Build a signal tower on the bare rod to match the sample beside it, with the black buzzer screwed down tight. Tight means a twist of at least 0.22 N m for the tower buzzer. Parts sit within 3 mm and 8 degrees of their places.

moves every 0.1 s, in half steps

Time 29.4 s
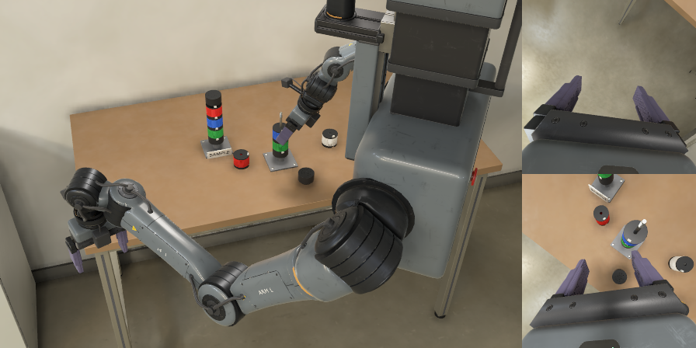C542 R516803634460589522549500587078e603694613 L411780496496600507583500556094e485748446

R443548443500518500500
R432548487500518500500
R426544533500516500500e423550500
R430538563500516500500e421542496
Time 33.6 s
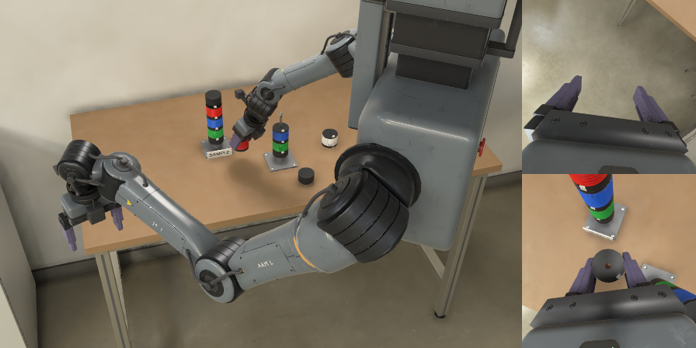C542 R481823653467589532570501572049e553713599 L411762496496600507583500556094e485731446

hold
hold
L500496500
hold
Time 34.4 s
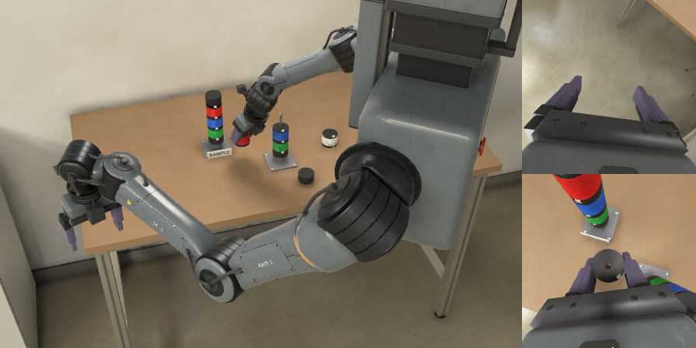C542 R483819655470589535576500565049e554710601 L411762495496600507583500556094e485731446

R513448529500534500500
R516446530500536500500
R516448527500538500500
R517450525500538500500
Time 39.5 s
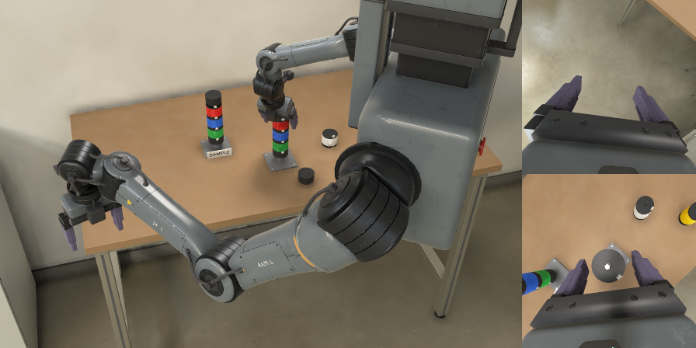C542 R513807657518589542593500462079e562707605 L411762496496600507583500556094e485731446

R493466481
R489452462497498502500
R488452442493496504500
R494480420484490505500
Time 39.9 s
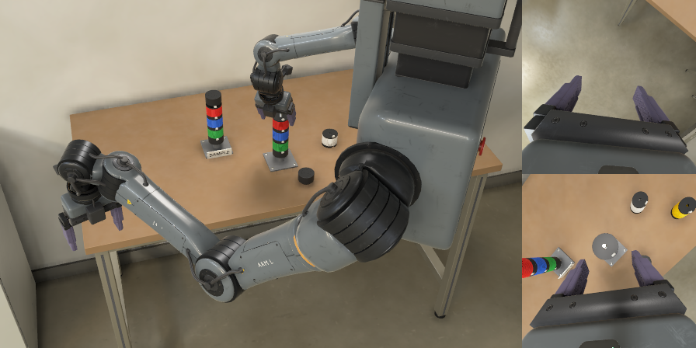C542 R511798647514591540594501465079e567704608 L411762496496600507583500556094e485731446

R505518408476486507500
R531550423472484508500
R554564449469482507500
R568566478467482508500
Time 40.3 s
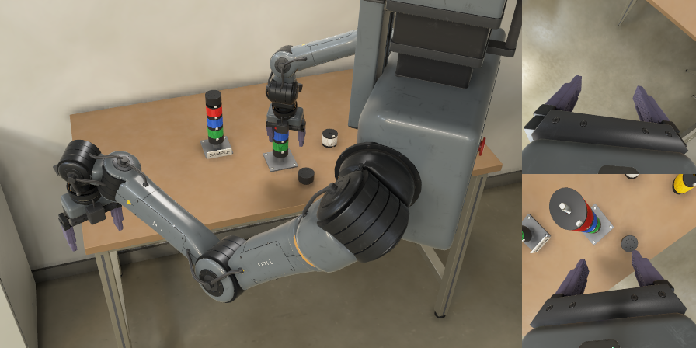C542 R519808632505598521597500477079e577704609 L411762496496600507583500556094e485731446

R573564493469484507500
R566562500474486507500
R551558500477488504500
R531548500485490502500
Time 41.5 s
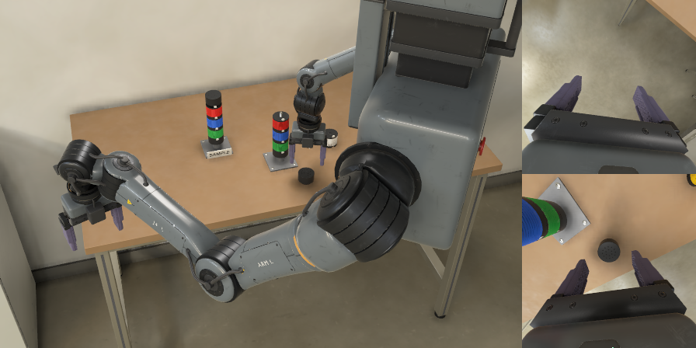C542 R532827632500600500599500489079e583708607 L411762496496600507583500556094e485731446

R499550498
R500558500
R500554500500500500500
R499542498500500500460
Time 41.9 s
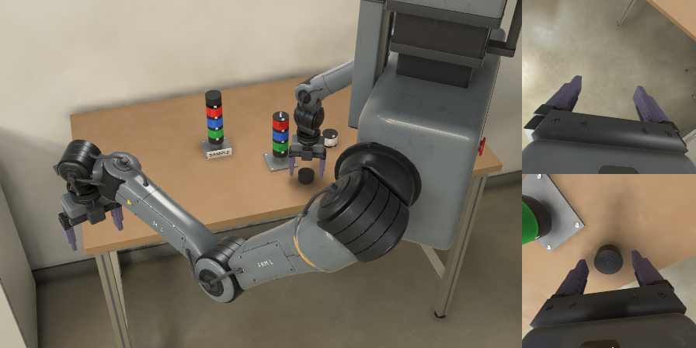C542 R532839632500600500599500489079e576716602 L411762495496600507583500556094e485731446

R498528501500500500460
R500518500500500500460
R501508502
R502502499502500499460
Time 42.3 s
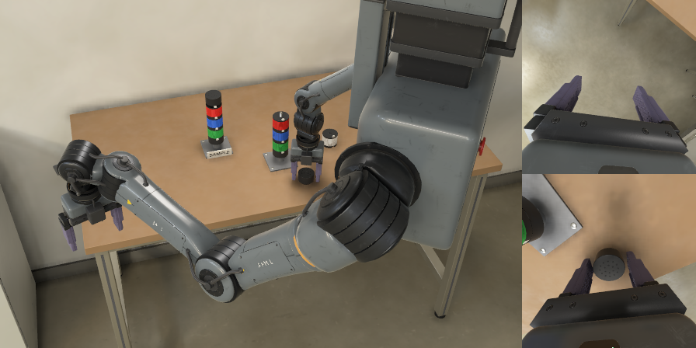C542 R532842632500600500599500489054e572719600 L411762496496600507583500556094e485731446

R500500500502500499460
R500500500500500500460
R500500500500500500490
R500500500500500500490
R500500500500500500490
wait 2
R501484502
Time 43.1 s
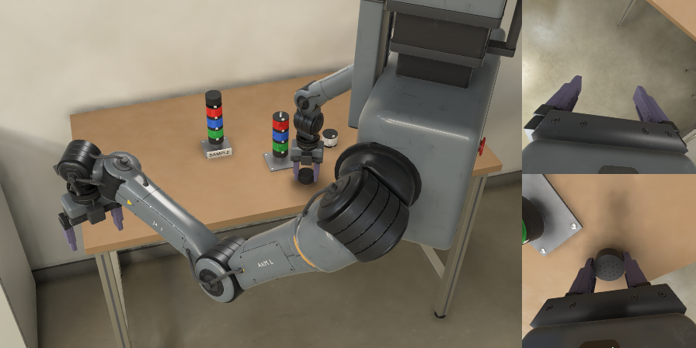C542 R532842632500600500599500489049e573719600 L411762496496600507583500556094e485731446

R500464504500498500500
R504440514500490500500e531452533
R507422519498482501500
R511412526498476501500
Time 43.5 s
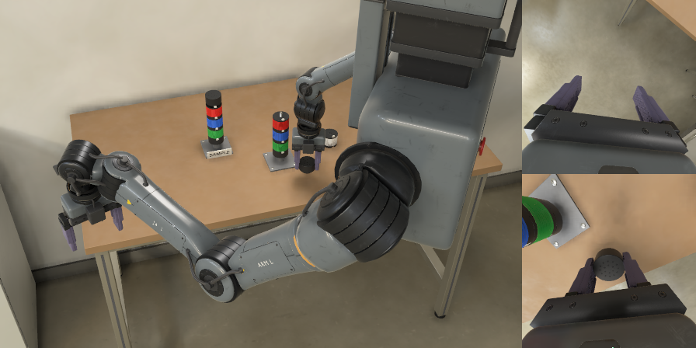C542 R533830634500600500600500496049e580709606 L411762496496600507583500556094e485731446

R511410531499470498500
R511408531499468498500
R508408533500466500500
R506412534500466500500
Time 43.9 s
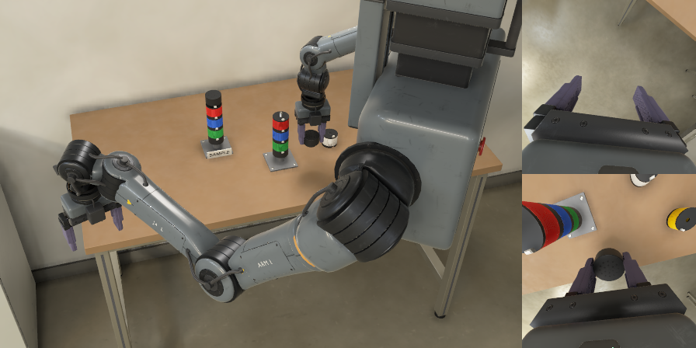C542 R535810641500600501598500520049e587696612 L411762496496600507583500556094e485731446

R499416533500466500500
R480418537500466500500
R461426540499466498500
R436448536499468498500
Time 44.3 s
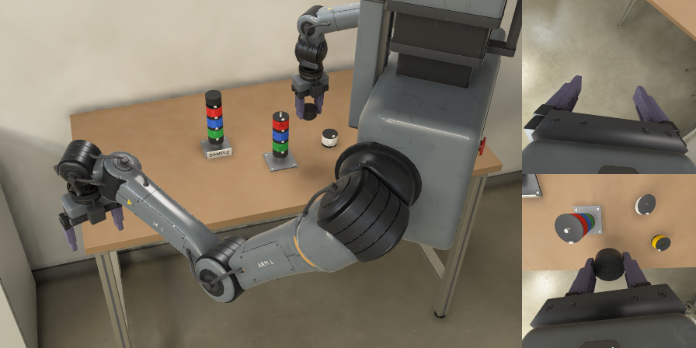C542 R532792649500600500589500545049e587689614 L411762496496600507583500556094e485731446

R420474529500470500500
R423496523500476500500
R434510519500482500500 L500500500
R460520510
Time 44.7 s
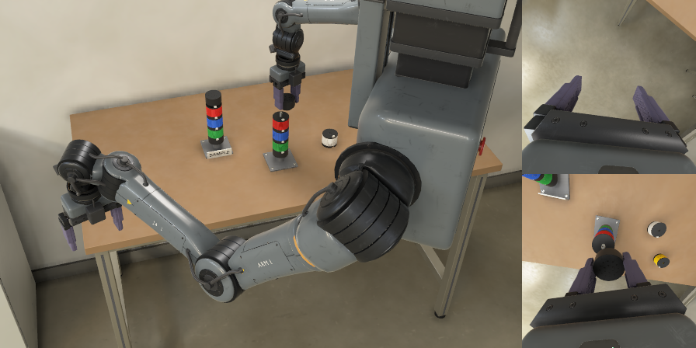C542 R515790655500600500579500561049e567693612 L411762496496600507583500556094e485731446

R483522506502496499500
R498516504
R498506501501500502500
hold
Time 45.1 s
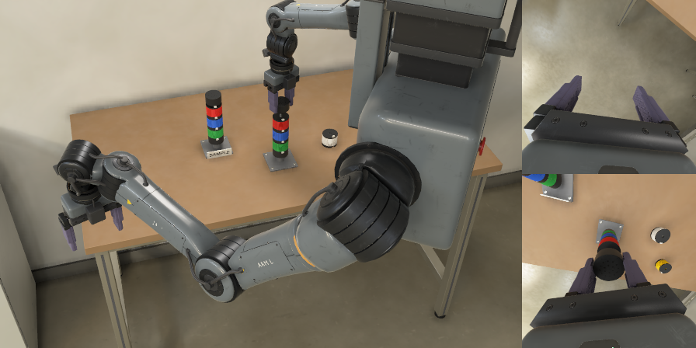C542 R513793656500600500578500563049e563695610 L411762496496600507583500556094e485731446

hold
hold
R498502501
R499504503
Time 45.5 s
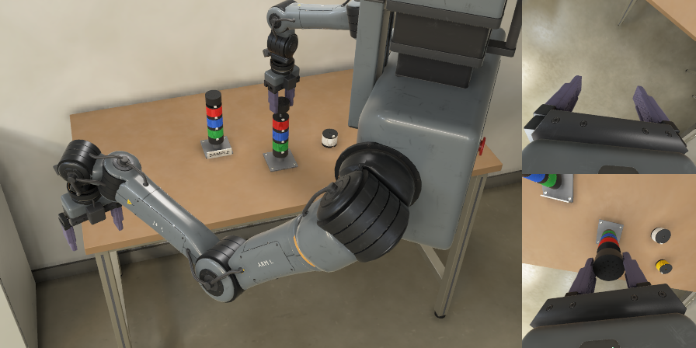C542 R513793656500600500578500562049e563695610 L411762496496600507583500556094e485731446

R498506501
R500508500
R500510500
R500508500
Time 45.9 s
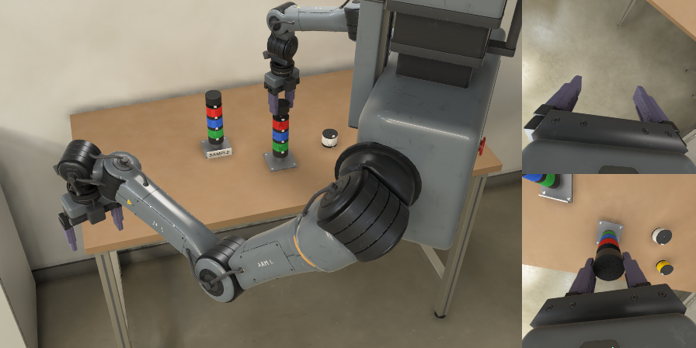C542 R513795656500600500578500562049e562696610 L411762496496600507583500556094e485731446

R500508500
R500508500
R500508500
R500508500
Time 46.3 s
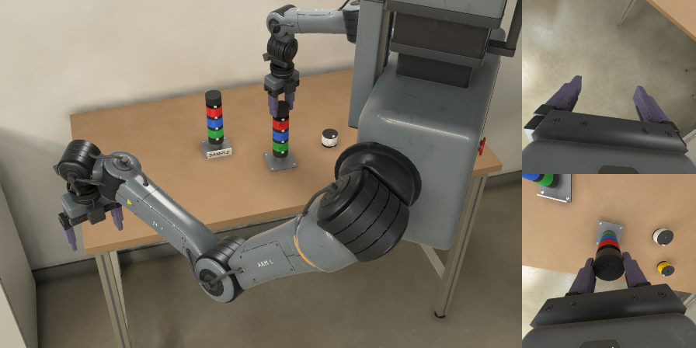C542 R513797656500600500578500562049e561697609 L411762496496600507583500556094e485731446

hold
R500502500
hold
hold
R500500500
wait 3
R500502500500544500504
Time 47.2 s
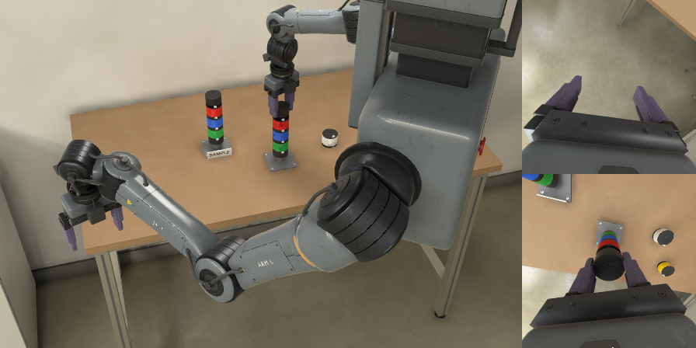C542 R513797656500600500581500559049e561697609 L411762496496600507583500556094e485731446

R500502500500586500500
R500502500500598500500
R500502500500600500500
R500502500500602500500
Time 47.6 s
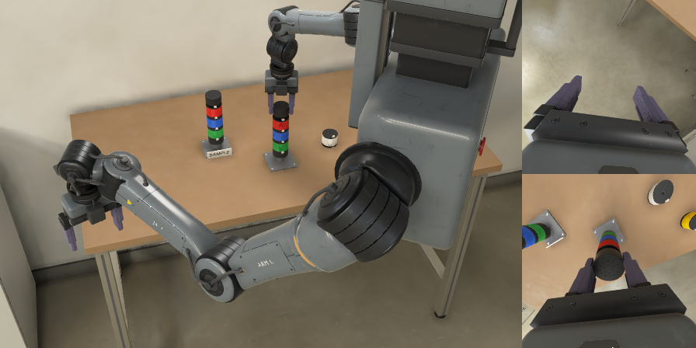C542 R513797656500600500599500488049e561699608 L411762496496600507583500556094e485731446

R500502500498602501500
R500502500498600501500
R500502500500600500500
R500502500500600500500
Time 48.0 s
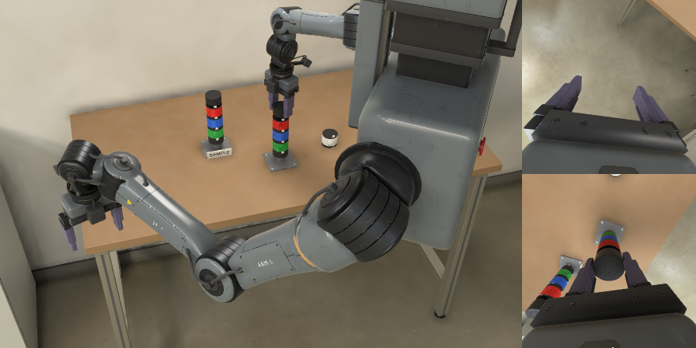C542 R513797656500600500563500422049e560701607 L411762496496600507583500556094e485731446

R502502499500600500500
R502502499500600500500
R502504499500600500500
R502504499500600500500
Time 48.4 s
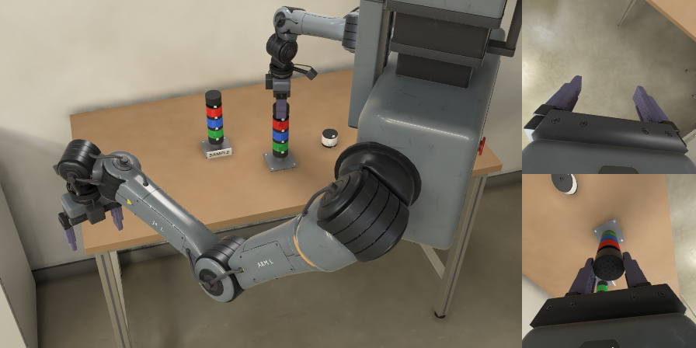C542 R513797656500600500491500400049e561704606 L411762496496600507583500556094e485731446

R502504499500600500500
R502504499500600500500
R502504499500600500500
R502504499500600500500
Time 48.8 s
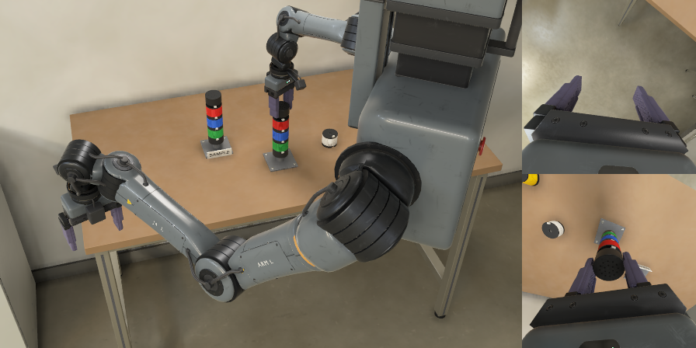C542 R513797656500600500425500434049e561705606 L411762496496600507583500556094e485731446

R502504499500600500500
R502504499500600500500
R502504499500600500500
R501504497500600500500
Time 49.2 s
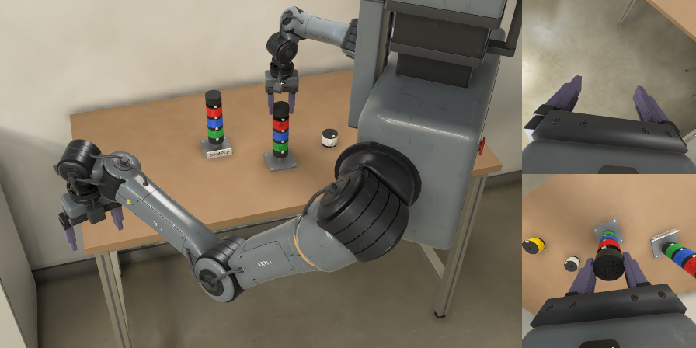C542 R513797656500600500400500505049e561708605 L411762496496600507583500556094e485731446

R501504497500600500500
R501504497500600500500
R501504497500594500511
R499504498500562500500
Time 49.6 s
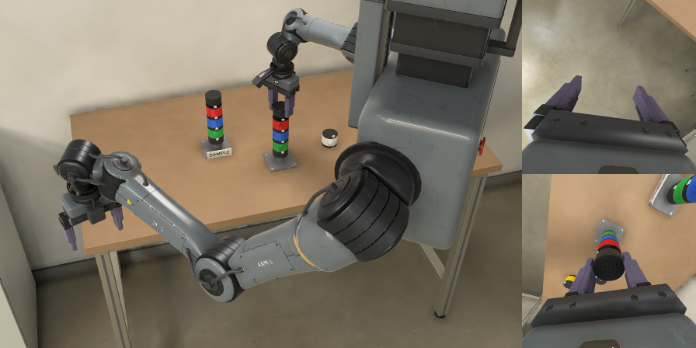C542 R513797656500600500427500569049e562710603 L411762496496600507583500556094e485731446

R499504498500530500500
hold
hold
hold
R501498502500500500500
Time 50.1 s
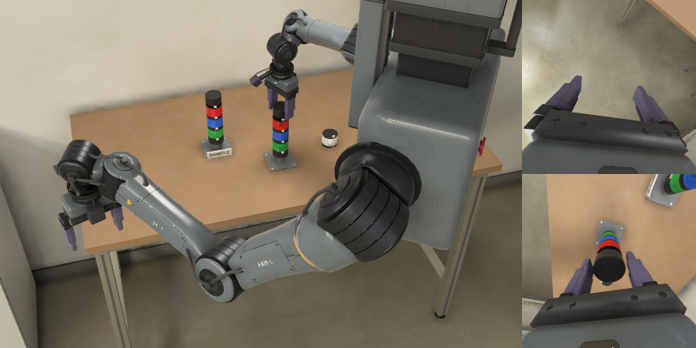C542 R513798656500600500433500574060e562711603 L411762496496600507583500556094e485731446

hold
R500500500
hold
hold
R500500500500454500500
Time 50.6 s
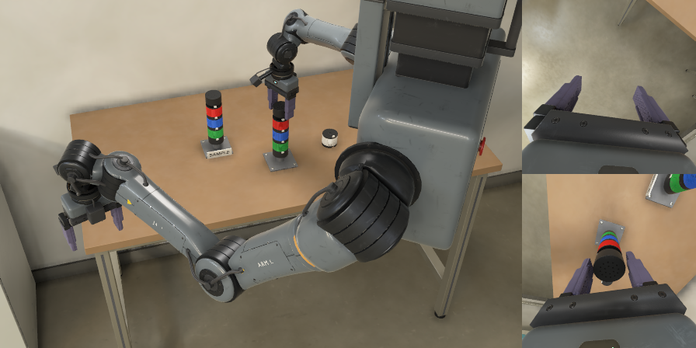C542 R513798656500600500433500574060e562711603 L411762496496600507583500556094e485731446

R500500500500408500500
R500498500500394500500
R500500500500392500500
R500500500500392500500
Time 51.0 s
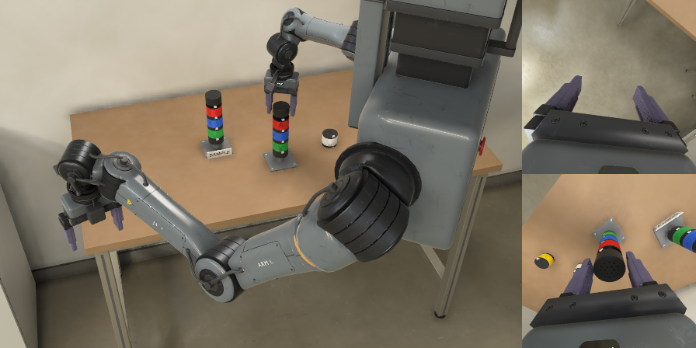C542 R513798656500600500400500508060e561708604 L411762496496600507583500556094e485731446

R500500500500392500500
R500500500500392500500
R498498501500392500500
R500500500500392500500
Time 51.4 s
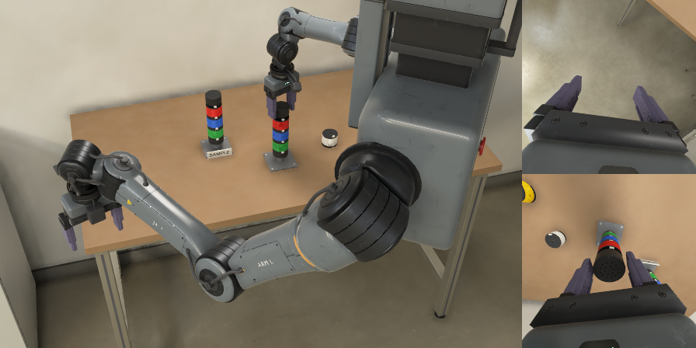C542 R513798656500600500426500432060e561706605 L411762496496600507583500556094e485731446

R500500500500392500500
R500500500500392500500
R500500500500392500500
R500500500500392500500
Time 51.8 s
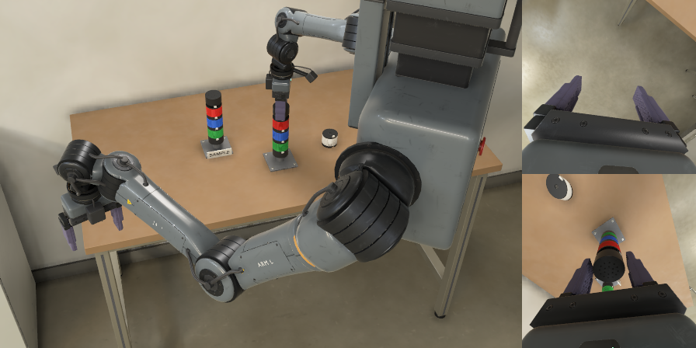C542 R513798656500600500500500400060e561704606 L411762496496600507583500556094e485731446

R500500500500394500500
R500500500500394500500
R500498500500392500500
R501500502500392500500
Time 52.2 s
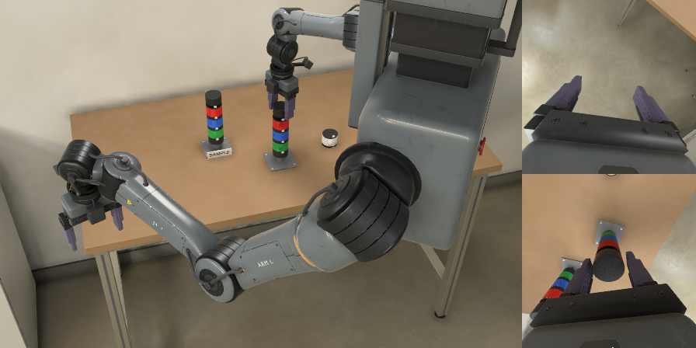C542 R513798656500600500573500432060e560702607 L411762496496600507583500556094e485731446

R501500502500392500500
R500500500502392499500
R498500501500392500500
R499500498500392500500
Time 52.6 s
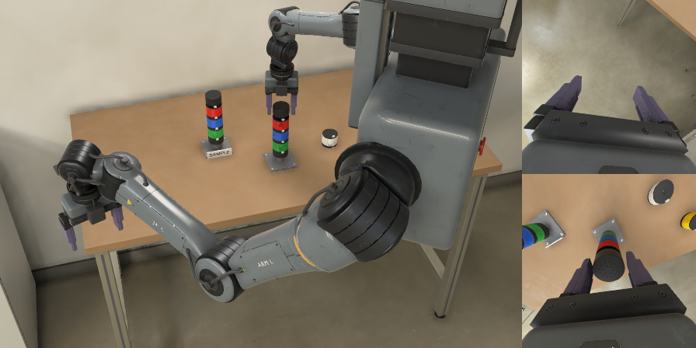C542 R513798656500600500600500508060e559700608 L411762496496600507583500556094e485731446

R499500498501392502500
R503500501500392500500
R501500502500392500500
R497500499500394500500
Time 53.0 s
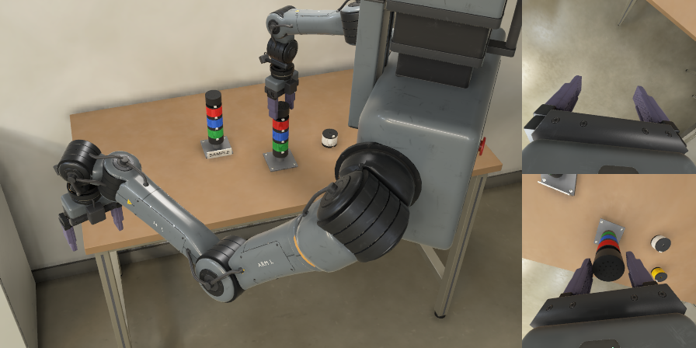C542 R513798656500600500562500579060e560697609 L411762496496600507583500556094e485731446

R500500500500400500485
R500500500500432500500
R500500500500468500500
R500500500
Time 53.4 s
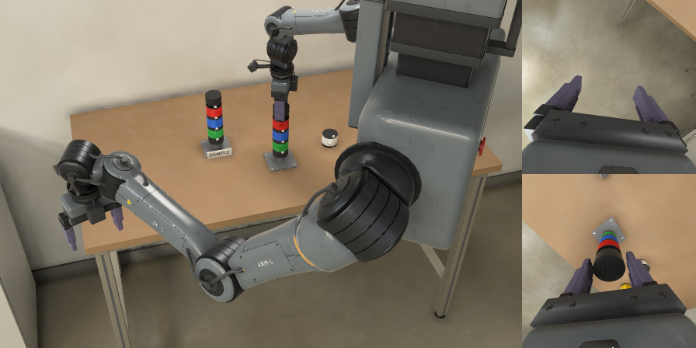C542 R513798656500600500514500599059e559696609 L411762496496600507583500556094e485731446

R500500500500498500500
hold
hold
R500500500500500500494
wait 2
R500500500500546500500
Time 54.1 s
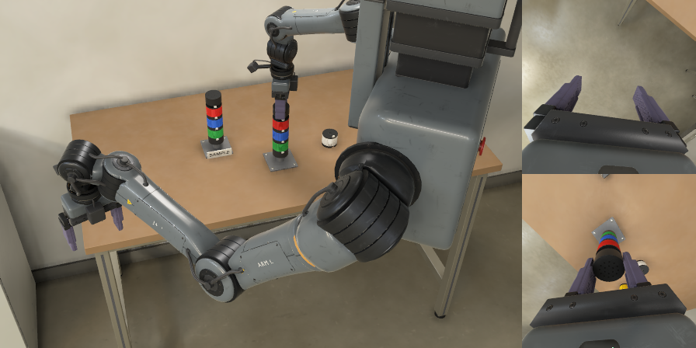C542 R513798656500600500513500599049e559696609 L411762496496600507583500556094e485731446

R500500500500592500500
R500500500500608500500
R500500500500608500500
R500500500500608500500
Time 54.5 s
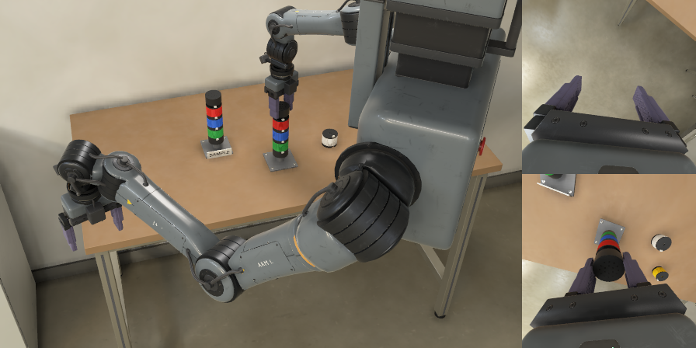C542 R513798656500600500578500563049e560698608 L411762496496600507583500556094e485731446

R500500500500608500500
R500500500500608500500
R500500500500608500500
R500500500500610500500
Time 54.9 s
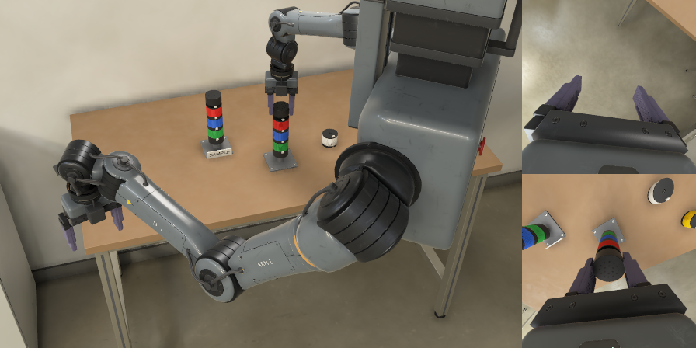C542 R513798656500600500599500486049e560700608 L411762496496600507583500556094e485731446

R500500500500610500500
R501500502500608500500
R501500502500608500500
R503500501500608500500
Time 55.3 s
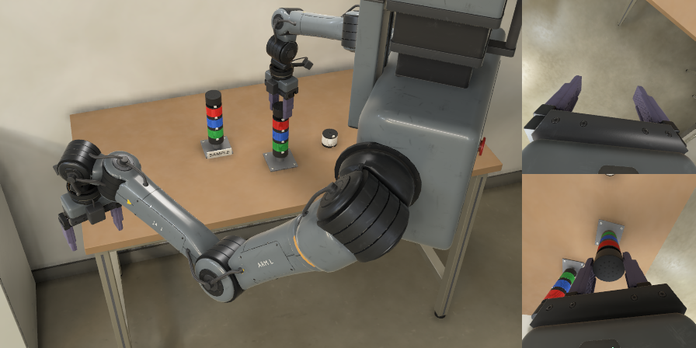C542 R513798656500600500556500417049e560703607 L411762496496600507583500556094e485731446

R502500499500608500500
R502500499500608500500
R502500499500608500500
R502500499500608500500
